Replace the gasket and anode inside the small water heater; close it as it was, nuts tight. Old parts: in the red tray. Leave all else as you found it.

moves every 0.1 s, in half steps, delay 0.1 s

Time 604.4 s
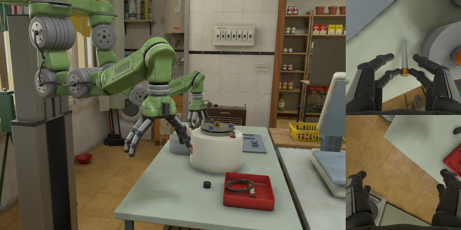C511 R487562458500600500588500547126t519415640i518585640m482585640r482415640e427523501 L532595648504600497430500428040t518528647i518472647m482488643r482521645e457550631

L505456492506500506500
L502460494
L499470497
hold
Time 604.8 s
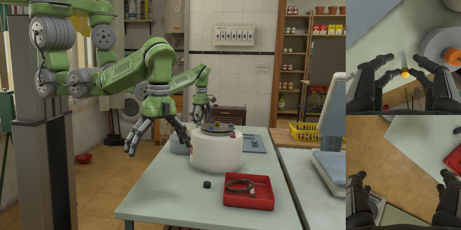C511 R487562458500600500588500547126t519415640i518585640m482585640r482415640e427523501 L533586646500600501430501428040t518528647i518472647m482488643r482521645e461545631

hold
L497498501
hold
hold
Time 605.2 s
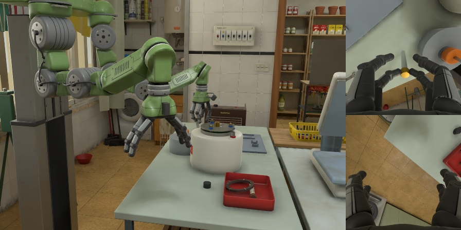C511 R487562458500600500588500547126t519415640i518585640m482585640r482415640e427523501 L533585646500600500430500428040t518528647i518472647m482488643r482521645e461545631

L501504498502500504500
L508508495505500508500
L512512493505500510500
L512514493507500512500
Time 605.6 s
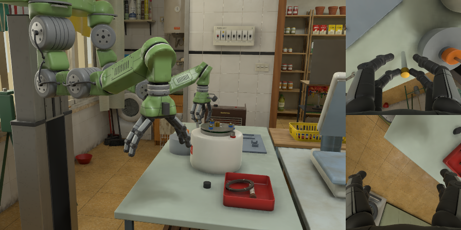C511 R487562458500600500588500547126t519415640i518585640m482585640r482415640e427523501 L534587646496600502430499428040t518528647i518472647m482488643r482521645e464543630

L512514493507500512500
L510512495507500512500
L509510494505502510500
L507510493503502509500
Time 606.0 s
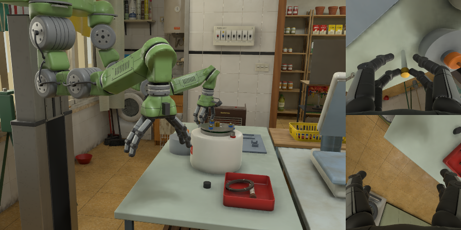C511 R487562458500600500588500547126t519415640i518585640m482585640r482415640e427523501 L537590645487599507431496428040t518528647i518472647m482488643r482521645e470540629

hold
L500500500502500501500
L497498501
hold
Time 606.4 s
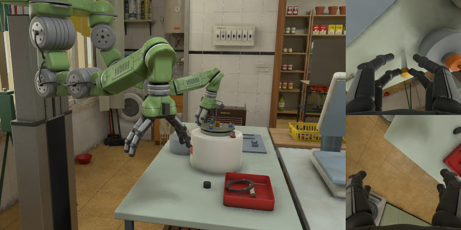C511 R487562458500600500588500547126t519415640i518585640m482585640r482415640e427523501 L538592644483598509430494428040t518528647i518472647m482488643r482521645e472539629

hold
L498498499
L498500499502500501500
L501502498
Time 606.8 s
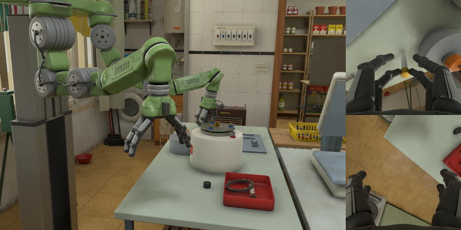C511 R487562458500600500588500547126t519415640i518585640m482585640r482415640e427523501 L538592644483598509430495428040t518528647i518472647m482488643r482521645e472539629

L501502498502500501500
L499500497501498503500
L499502497502498504500
hold
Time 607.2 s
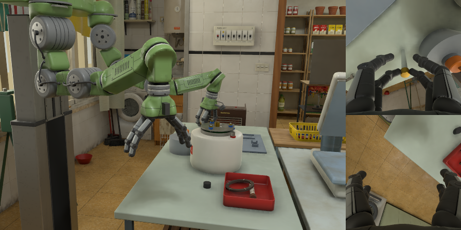C511 R487562458500600500588500547126t519415640i518585640m482585640r482415640e427523501 L538592643481598510431494428040t518528647i518472647m482488643r482521645e474538628

L498500499
hold
hold
hold
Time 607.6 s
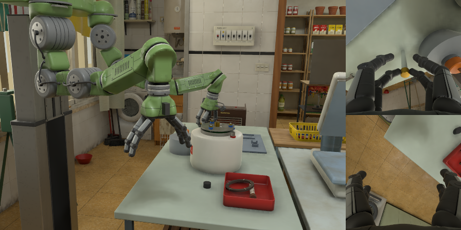C511 R487562458500600500588500547126t519415640i518585640m482585640r482415640e427523501 L539593643481598511431494428040t518528647i518472647m482488643r482521645e474538628

hold
L497500501
hold
hold
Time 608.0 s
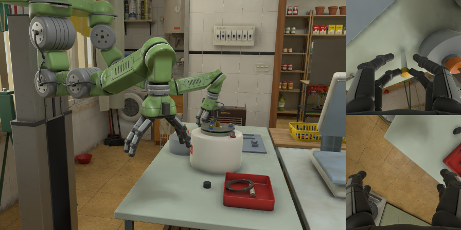C511 R487562458500600500588500547126t519415640i518585640m482585640r482415640e427523501 L538593643481598511431494428040t518528647i518472647m482488643r482521645e474538628

hold
Lm500496499r500505500
hold
Lr500504499
Lm500494501r500504500
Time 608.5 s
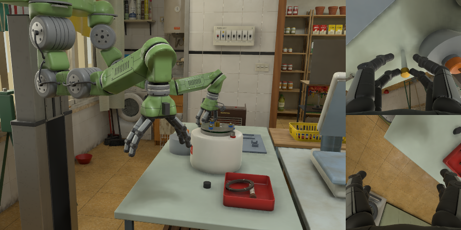C511 R487562458500600500588500547126t519415640i518585640m482585640r482415640e427523501 L538593643481598511431494428040t518528647i518472647m482485642r482525645e474539628

Lm500497502r500502501
Lm500500502r500501502
Lm500503501
Lm500502501r500499501
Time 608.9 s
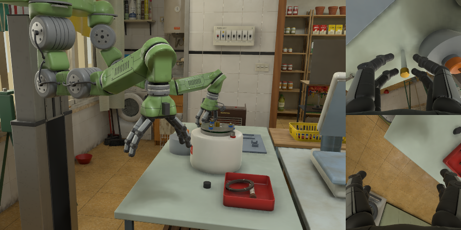C511 R487562458500600500588500547126t519415640i518585640m482585640r482415640e427523501 L538593643481598511431494428040t518528647i518472647m482482644r482527646e474538628

Lm500501501
hold
Lm500499502
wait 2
Lm500499501
L496498502
L495498504
L494498506
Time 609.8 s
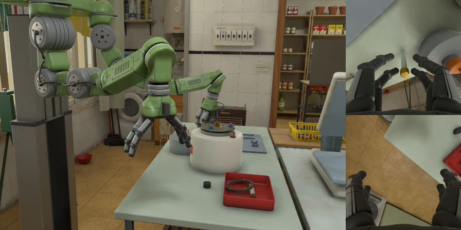C511 R487562458500600500588500547126t519415640i518585640m482585640r482415640e427523501 L538593644481598511431494428040t518528647i518472647m482482647r482526647e474539628

L494498506
hold
hold
hold
